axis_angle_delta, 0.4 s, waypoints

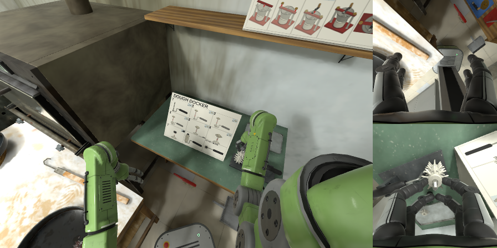R 411 -420 125, 4 -5 -100, 86 51 0, 24, tips 18 -19 147, 18 21 147, -18 8 143, -18 -8 143. L 394 201 129, 0 0 -100, 0 -100 0, 126, tips 18 74 147, 18 -74 147, -18 -74 147, -18 74 147. Base. Camera 107 -19 811, 62 -15 -77, -24 -97 0

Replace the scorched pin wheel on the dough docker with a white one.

right position: 0.0 0.0 -1.0; rotation: -0.18 -0.97 0.16 0.2; gripper: 0.9; thumb: 0.0 1.0 -0.3; index: 0.0 -1.4 -0.5; middle: 0.0 0.0 0.0; ring: 0.0 0.0 0.0
left position: 0.0 0.0 0.1
base: 0.0 0.0 0.0
